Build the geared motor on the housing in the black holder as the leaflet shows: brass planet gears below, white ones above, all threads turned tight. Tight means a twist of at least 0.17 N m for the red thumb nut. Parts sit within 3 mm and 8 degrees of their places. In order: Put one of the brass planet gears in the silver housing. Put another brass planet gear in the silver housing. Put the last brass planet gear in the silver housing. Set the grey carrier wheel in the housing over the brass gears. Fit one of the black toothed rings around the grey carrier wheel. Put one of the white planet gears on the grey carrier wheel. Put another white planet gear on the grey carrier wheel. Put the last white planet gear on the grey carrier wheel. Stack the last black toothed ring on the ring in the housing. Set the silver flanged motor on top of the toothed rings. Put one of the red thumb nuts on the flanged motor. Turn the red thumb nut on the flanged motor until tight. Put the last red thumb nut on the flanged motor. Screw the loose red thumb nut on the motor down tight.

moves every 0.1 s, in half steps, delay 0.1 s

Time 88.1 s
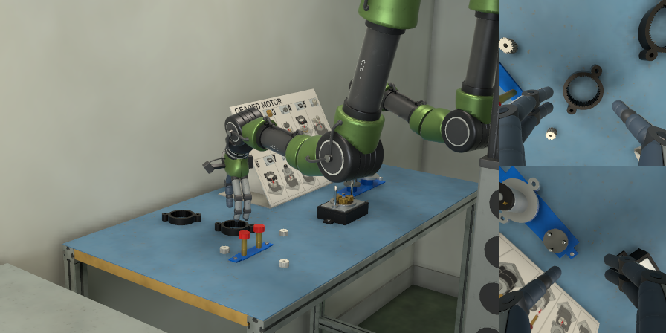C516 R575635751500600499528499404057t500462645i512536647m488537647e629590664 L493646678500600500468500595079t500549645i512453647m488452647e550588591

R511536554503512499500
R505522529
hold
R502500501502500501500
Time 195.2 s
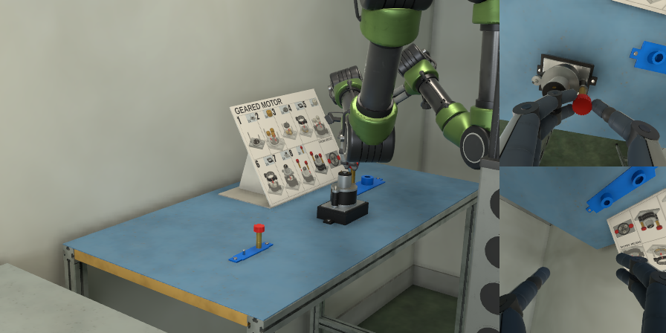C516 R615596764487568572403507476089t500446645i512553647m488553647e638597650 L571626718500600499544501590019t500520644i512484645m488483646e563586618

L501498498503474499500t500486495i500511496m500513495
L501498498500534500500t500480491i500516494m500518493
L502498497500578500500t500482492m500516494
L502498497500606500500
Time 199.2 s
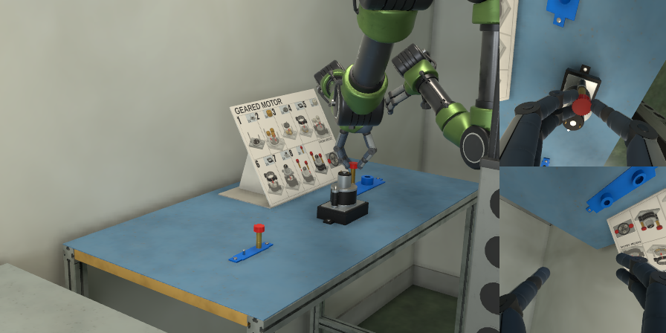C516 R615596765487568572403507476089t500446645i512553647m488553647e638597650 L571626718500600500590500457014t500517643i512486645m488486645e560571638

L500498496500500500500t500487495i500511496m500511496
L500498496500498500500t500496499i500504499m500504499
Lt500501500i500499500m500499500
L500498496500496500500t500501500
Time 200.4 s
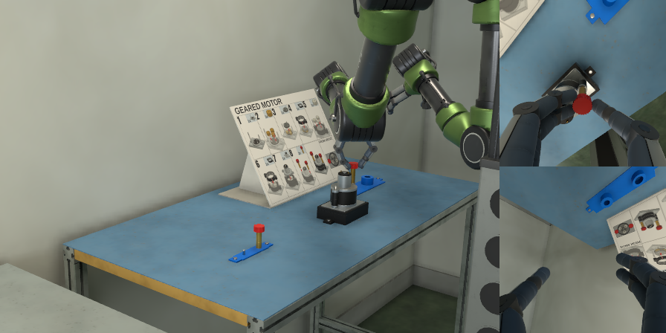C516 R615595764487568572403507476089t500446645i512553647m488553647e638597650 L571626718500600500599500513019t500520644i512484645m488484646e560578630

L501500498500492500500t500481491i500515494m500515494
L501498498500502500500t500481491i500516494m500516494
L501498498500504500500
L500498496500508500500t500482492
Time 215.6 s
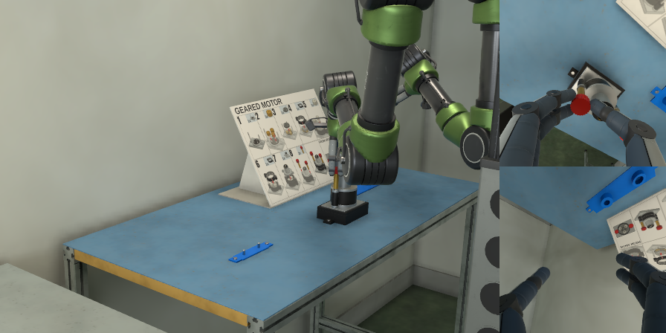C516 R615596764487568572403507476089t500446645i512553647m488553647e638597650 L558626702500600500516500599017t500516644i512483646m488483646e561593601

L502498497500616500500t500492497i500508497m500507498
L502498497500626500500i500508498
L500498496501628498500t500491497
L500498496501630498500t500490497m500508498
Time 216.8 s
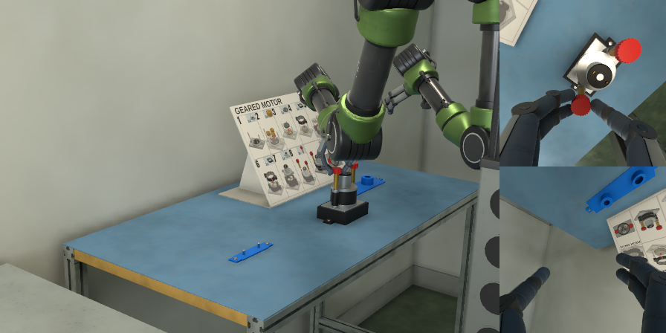C516 R615595764487568572403507476089t500446645i512553647m488553647e638597650 L558626701500600500600500490020t500519644i512481646m488481646e555585619

L499498497500456500500
L499498497499414502500
L499498497500382500500
L499498497500374500500
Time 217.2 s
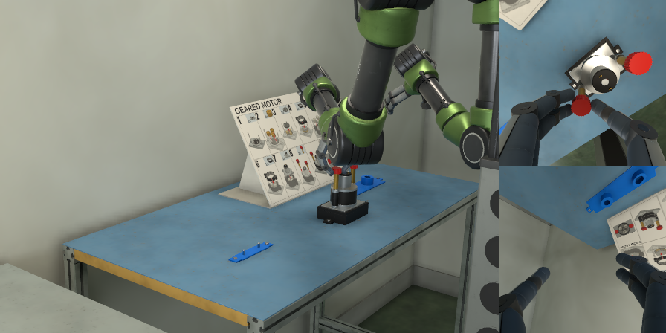C516 R615596765487568572403507476089t500446645i512553647m488553647e638597650 L558626701500600499598501521020t500519644i512481646m488481646e556587616

L499498497503372499500
L499498497502372501500
L501498498502372501500
L500498500502380501500t500503501i500503500m500503500
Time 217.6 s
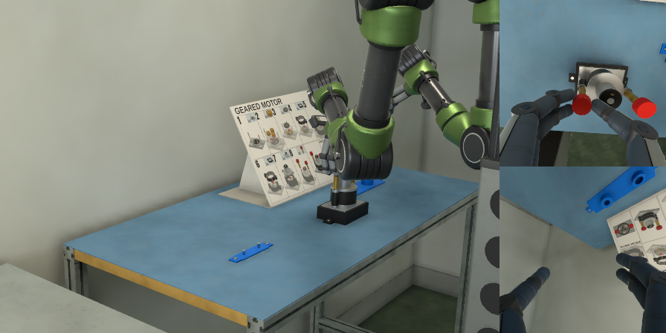C516 R615595764487568572403507476089t500446645i512553647m488553647e638597650 L558626701500600499563501577021t500519644i512481646m488481646e559592605

L500498500503418499500t500500501i500501500m500501500
L501498498503470499500t500494499i500505499m500505499
L502500497500536500500t500487495i500510496m500509497
L502500497500586500500t500486494i500512496m500511496
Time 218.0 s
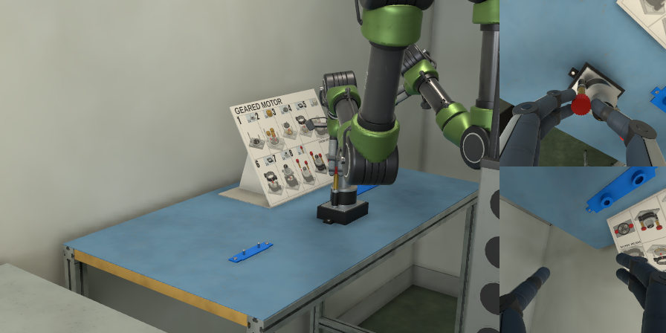C516 R615596764487568572403507476089t500446645i512553647m488553647e638597650 L558626702500600500516500599017t500518645i512483646m488483646e561593601

L502500497500616500500i500511496
L502498497501626498500t500486495i500512496m500511496
L501498494501628498500
L501498494501630498500
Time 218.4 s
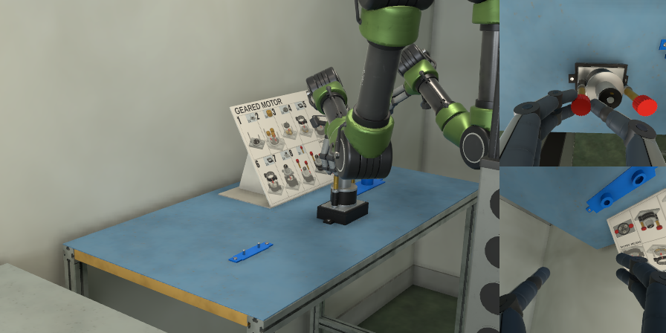C516 R615596765487568572403507476089t500446645i512553647m488553647e638597650 L558626701499600499574501567015t500516644i512484646m488484645e559591606

L500498496501630498500
L500498496501622498500t500490496i500508497m500508497
L500498496501582498500t500497499i500503499m500503499
L500498496500530500500t500501500i500499500m500499500
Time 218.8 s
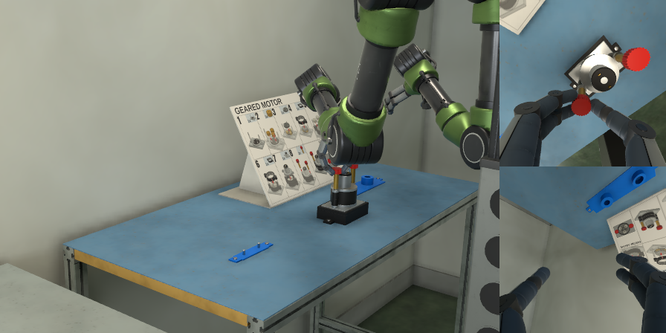C516 R615596765487568572403507476089t500446645i512553647m488553647e638597650 L558626701500600500600500498015t500517644i512484646m488484645e556586616

L499498497500464500500t500502500i500498500m500498500
L501498498499414502500
L501498498500382500500
L501498498500372500500
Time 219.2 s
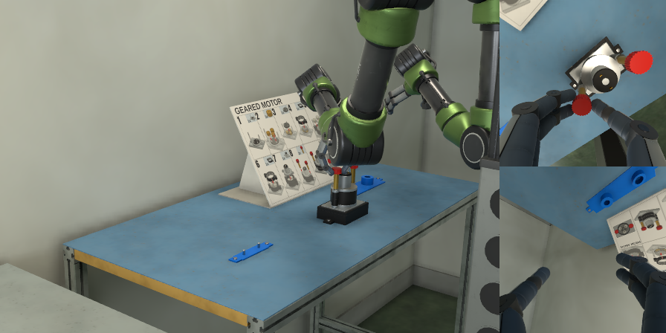C516 R615596765487568572403507476089t500446645i512553647m488553647e638597650 L558626701499600500598501520020t500519644i512482646m488482646e556587615

L500498500501372498500
L500498500503372499500
L500498500502372501500
L499498497502380501500t500503501i500502501m500502501
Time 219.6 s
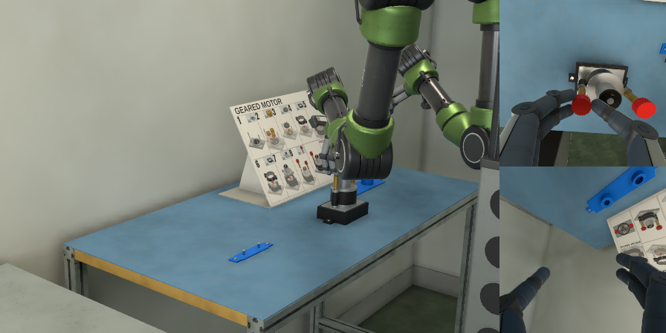C516 R615596764487568572403507476089t500446645i512553647m488553647e638597650 L558626701500600499555501583020t500519644i512482646m488482646e559591605

L501498498503420499500t500499500i500501500m500501500
L501498498503470499500t500492498i500506498m500506498
L501498498500536500500t500485495i500510496m500510496
L502500497499586502500t500489496m500508497
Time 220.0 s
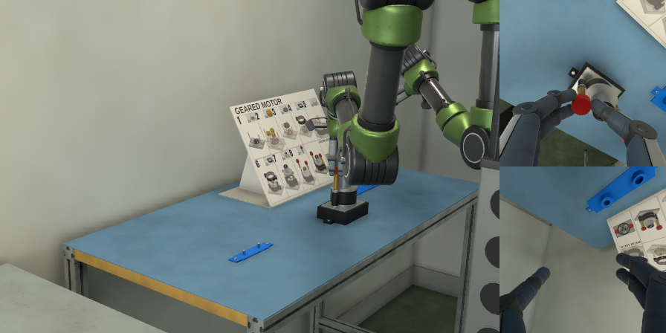C516 R615595764487568572403507476089t500446645i512553647m488553647e638597650 L558626702500600500516500599017t500517644i512483646m488483646e561593601

L502498497500616500500t500492497i500508497m500507498
L502498497501626498500t500491497i500509497m500508498
L500498496501628498500t500492497i500508497m500507498
L500498496501630498500t500491497i500509497m500508498
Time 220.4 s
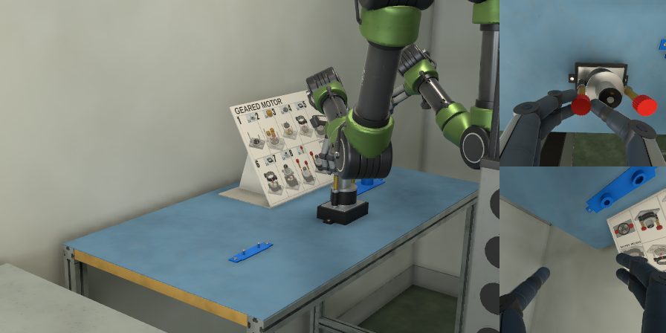C516 R615596765487568572403507476089t500446645i512553647m488553647e638597650 L558626701500600499574501567016t500517644i512484646m488484646e559591606

L500498496501630498500
L500498496501622498500t500492497i500507498m500506498
L500498496501580498500t500497499i500502499m500502499
L500498496500530500500t500501500i500499500m500499500
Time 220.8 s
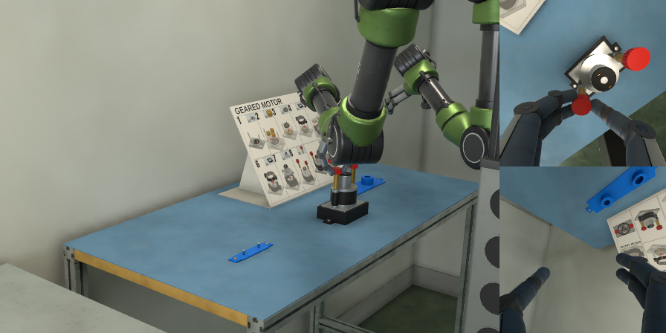C516 R615596765487568572403507476089t500446645i512553647m488553647e638597650 L558626701500600500600500498016t500517644i512484646m488484646e556586616

L499498497500464500500t500502500i500498500m500498500
L501498498499414502500t500501500i500499500m500499500
L500500500500384500500
L501498498500374500500
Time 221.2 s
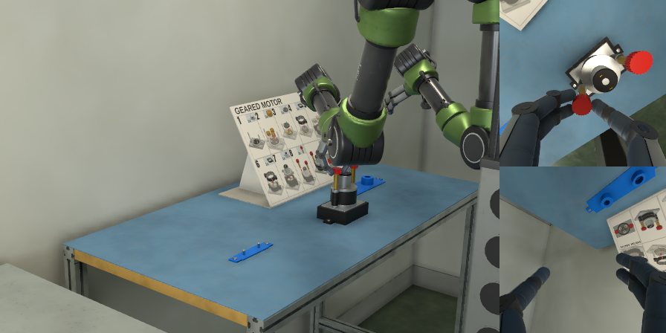C516 R615596765487568572403507476089t500446645i512553647m488553647e638597650 L558626701499600500598501521020t500519644i512482646m488482646e556587615

L500498500501372498500
L501498498503372499500
L500500500502372501500
L499498497502380501500t500499502i500502501m500499501
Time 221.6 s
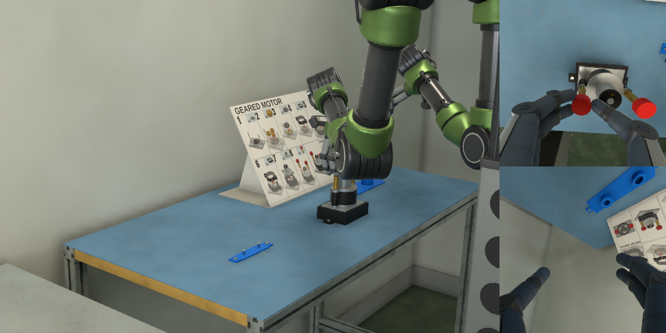C516 R615596764487568572403507476089t500446645i512553647m488553647e638597650 L558626701500600499555501583020t500519644i512482646m488482646e559591605

L500498500503418499500t500500501i500501500m500501500
L501498498503470499500t500493498i500506498m500507498
L502498497500536500500t500486494i500511496m500512496
L502498497499586502500t500490496i500509497m500509497
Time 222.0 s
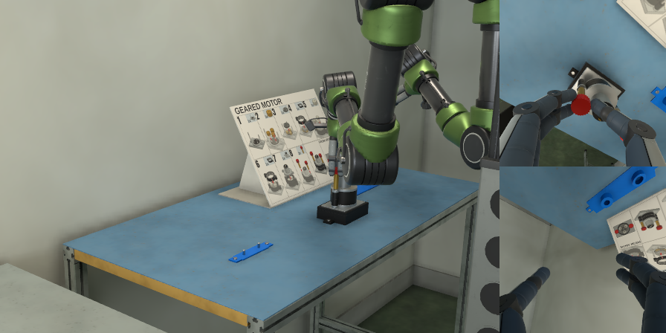C516 R615595764487568572403507476089t500446645i512553647m488553647e638597650 L558626702500600500516500599017t500517645i512484646m488483646e561593601

L502498497500616500500m500508498
L502498497501626498500
L500498496501628498500t500489496i500510497m500509497
L500498496501630498500t500488495i500511496m500510496
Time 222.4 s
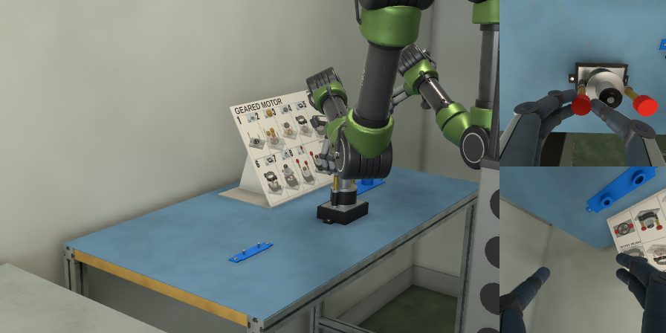C516 R615596765487568572403507476089t500446645i512553647m488553647e638597650 L558626701499600499574501567016t500517644i512484646m488484646e559591606

L500498496501630498500t500491497i500508498m500507498
L500498496501622498500t500490496i500509497m500508497
L500496496499586497500t500492497i500507498m500507498
Lt500490496i500508497m500508497
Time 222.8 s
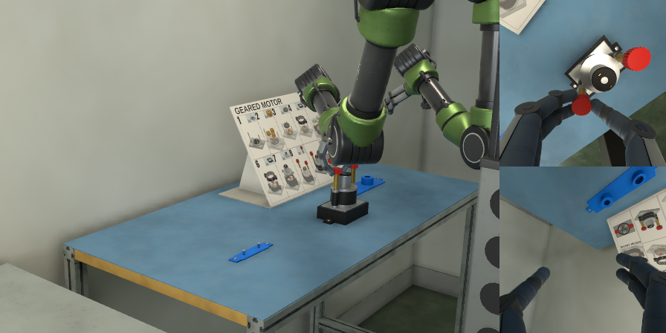C516 R615596765487568572403507476089t500446645i512553647m488553647e638597650 L558626701500600500600500498015t500517644i512485646m488484646e556587616

Lt500492497i500507497m500507498
hold
hold
hold
L501498498502496501500t500494498i500506498m500505498
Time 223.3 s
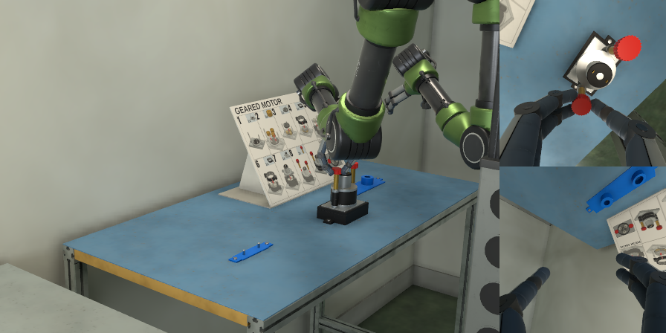C516 R615596764487568572403507476089t500446645i512553647m488553647e638597650 L558626701500600500599500487016t500517644i512484646m488484646e555585619

L501498498502486501500t500498499i500502499m500502499
L501498498502450501500t500501500i500499500m500499500
L501498498500412500500t500502500i500498500m500498500
L499498497500384500500i500498500
